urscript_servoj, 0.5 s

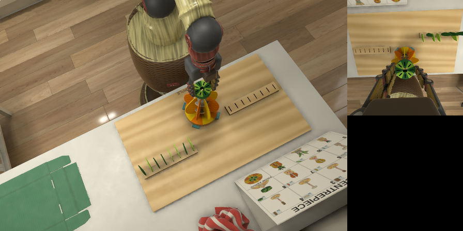R joints -15 -15 22 113 0 60 -5, 408 102 236, 0 0 -100, 33 -94 0, 57. Torso joints 138. Camera 780 29 1028, -34 -4 -94, 12 99 -8
servoj([-0.2612, -0.2678, 0.3835, 1.9683, 0.0003, 1.0545, -0.0791])
rq_move(146)
set_torso([0.138])

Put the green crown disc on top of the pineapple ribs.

servoj([-0.2615, -0.2553, 0.4198, 1.9952, 0.0004, 0.9799, -0.0788])
rq_move(162)
